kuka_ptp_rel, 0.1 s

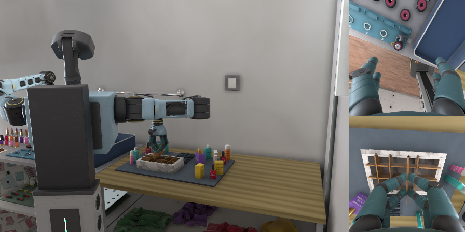R joints 78 81 -86 126 83 -84 -22, 375 -306 100, 0 0 -100, 38 93 0, 0, tips 19 -5 131, 19 8 131, -19 7 131, -19 -7 130. L joints 110 53 -99 89 -78 98 -54, 508 285 254, 0 0 -100, 0 -100 0, 112, tips 19 66 131, 19 -66 131, -19 -66 131, -19 66 131. Torso joints 661. Base. Camera -1180 -402 599, 98 1 -20, 0 -100 -2

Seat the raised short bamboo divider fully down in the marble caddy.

R: PTP_REL {A1 0.03, A2 -0.22, A3 0.07, A4 0.05, A5 -0.02, A6 -0.33, A7 0.63}
